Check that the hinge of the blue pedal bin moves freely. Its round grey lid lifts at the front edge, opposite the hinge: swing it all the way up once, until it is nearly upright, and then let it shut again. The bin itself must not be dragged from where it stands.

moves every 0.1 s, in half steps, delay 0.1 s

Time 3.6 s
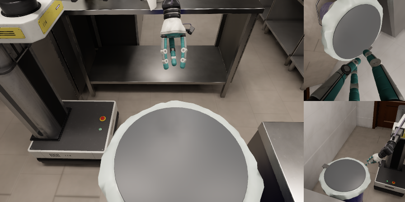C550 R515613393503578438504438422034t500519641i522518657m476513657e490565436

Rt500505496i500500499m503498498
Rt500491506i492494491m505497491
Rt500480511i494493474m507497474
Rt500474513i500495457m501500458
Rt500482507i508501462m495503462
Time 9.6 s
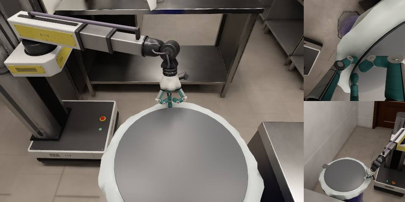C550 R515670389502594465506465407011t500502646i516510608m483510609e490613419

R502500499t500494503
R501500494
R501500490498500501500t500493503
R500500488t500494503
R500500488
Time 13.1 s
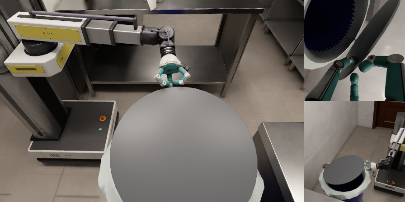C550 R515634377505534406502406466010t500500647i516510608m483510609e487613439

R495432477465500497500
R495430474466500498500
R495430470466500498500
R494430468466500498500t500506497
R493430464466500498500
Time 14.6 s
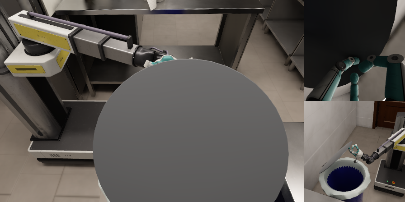C550 R507581333505448414497414551014t500506644i516510608m483510609e483613398

R487470409483500499500t500495503
R484472408486500500500t500494503
R484476408487500499500t500493504
R484482405490500499500t500493504
R484488405493500500500t500493504
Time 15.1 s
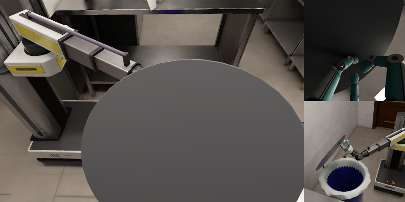C550 R504574311504438422497422562011t500503645i516510608m483510609e481613377

R484492405494500499500t500494503
R484496405497500499500
R487500416t500496502
R489502438
R492504462
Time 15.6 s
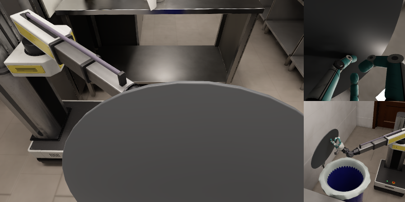C550 R500573288504435424497424565011t500498648i516510608m483510609e479613353

R496504483t500498501
R500502496t500499500
hold
hold
R501500497t500500499
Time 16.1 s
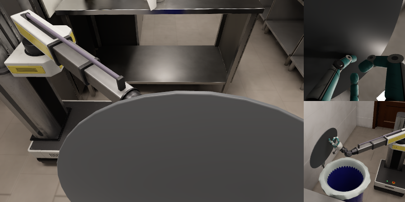C550 R499573284504435424496424565011t500498647i516510608m483510609e479613348

R500498496
R499498491t500501500
R498500489t500500501
R497500488503500501500
R497500488
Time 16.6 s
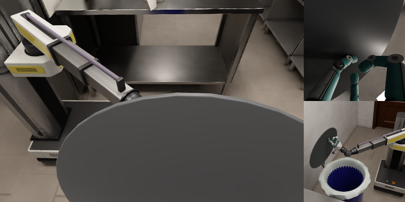C550 R499573282504436424497423564010t500501646i516510608m483510609e478613346

R499502487
R499504487
R497502488
R498500489502500499500
R498502489
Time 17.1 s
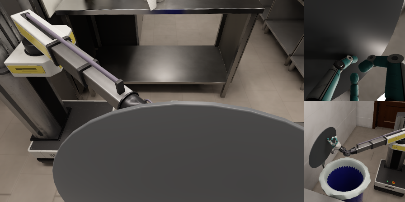C550 R498574279504436423497423564010t500501646i516510608m483510609e478613344

R497502488t500498502
R496502486503500501500
R499500503500500500500t500495503
hold
Rt500494503
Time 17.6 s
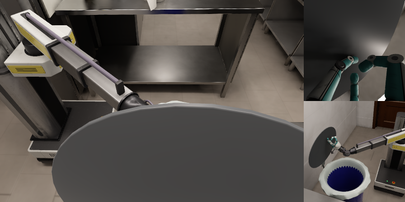C550 R498574279504437423496423563010t500501647i516510608m483510609e478613343

Rt500495502
hold
hold
R501500513t500495502
R505498534498500501500
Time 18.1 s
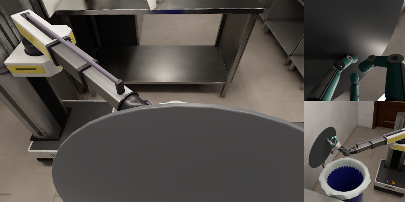C550 R498574280504436423496423563011t500498647i516510608m483510609e478613344

R511494565497500499500
R516494587497500499500
R518498598t500500501
R515502597503500501500t500501500
R515508597506500501500t500501500
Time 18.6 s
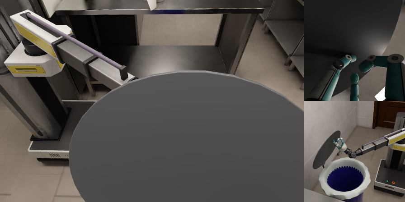C550 R502573299504435424496424564012t500497648i516510608m483510609e480613360

R517512596507500500500t500501499
R516518595512500500500t500501499
R514522593514500500500
R514526593515500502500t500501500
R516532592518500503500
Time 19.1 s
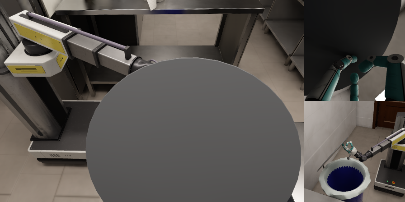C550 R506578326505443418497418556010t500499647i516510608m483510609e482613386

R514536588522500500500
R515540586522500500500
R513544584524500501500
R514550581527500502500
R514556577530500502500
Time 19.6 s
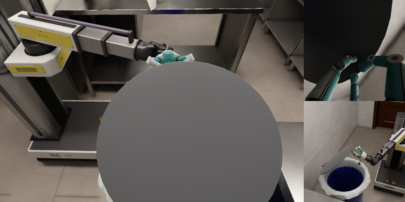C550 R510591352505464407498407536010t500499647i516510608m483510609e484613418

R512562571532500501500
R510566560533500503500t500502499
R508568550534500502500
R506570543534500502500t500503498
R506570539534500502500t500504498
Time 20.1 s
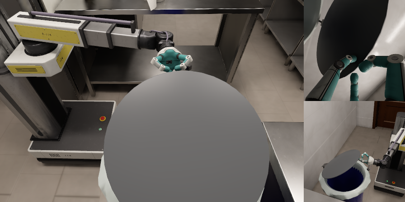C550 R513608366506491401499400509011t500498648i516510608m483510609e485613432

R505570534534500502500t500504497
R505570530534500502500
R505570526535500503500t500505497
R503570524535500503500
R504568521534500502500t500505498
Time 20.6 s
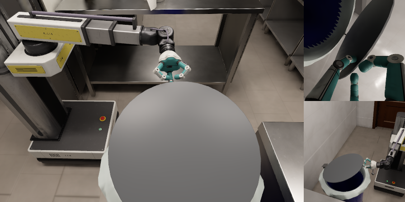C550 R514627375506523403502403477010t500499647i516510608m483510609e486613440

R504566517534500502500
R503566515534500502500
R502564511534500502500
R503560508534500502500
R502558506534502502500
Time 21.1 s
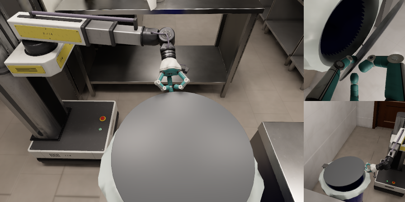C550 R515647381505556417503417444010t500500647i516510608m483510609e488613437

R500556504535500503500
R501552502534500502500
R499548503534500502500
R499542503533500503500t500505497
R499536503530500502500
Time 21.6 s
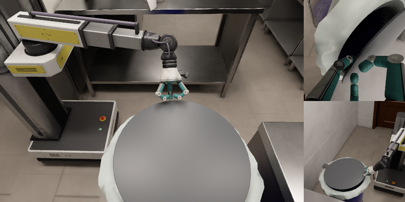C550 R515660383504577436505436423010t500499647i516510608m483510609e489613430

R499532503529500501500
R499526506524500501500
R499520506520500501500
R499516506518500503500
R500514504517500501500
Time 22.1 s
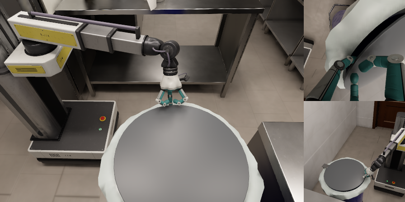C550 R515668384502590457505457410010t500501646i516510608m483510609e491613419

R499510506513500501500
R499506506510500501500
R498504508t500502499
R498500508
R499498510
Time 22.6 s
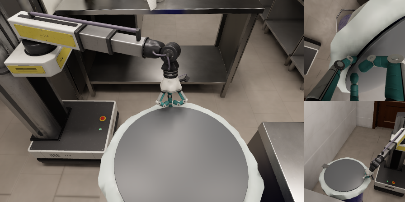C550 R515670386502593464506464407010t500501646i516510608m483510609e491613417

R499498510
hold
Rt500501499
Rt500498501
hold
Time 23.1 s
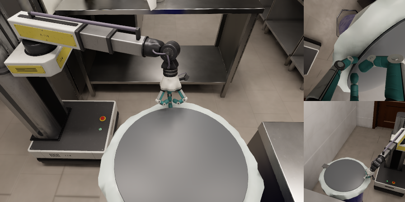C550 R515670388502593463506463407011t500502645i516510608m483510609e491613418

R501498502497500499500t500498501
R499496510494500499500
R498492523490500499500
R497484535483500499500
R497476547475500497500
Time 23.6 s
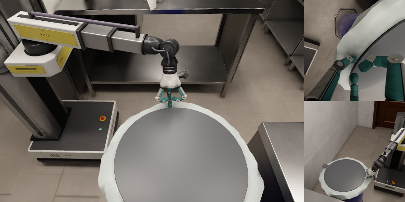C550 R515669391503591458505458409010t500500646i516510608m483510609e490613422

R497466559467500497500
R497460566464500499500
R496454571463500498500
R496448571463500498500
R495446567463500498500
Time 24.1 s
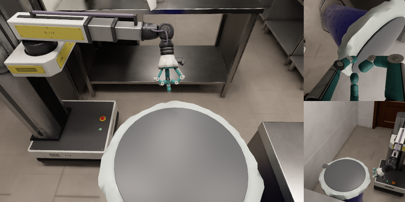C550 R514656409504571429504429429010t500500646i516510608m483510609e487613454

R497446559466500498500
R496456543473502498500
R497468528481502500500
R499484513490500499500
R500494504
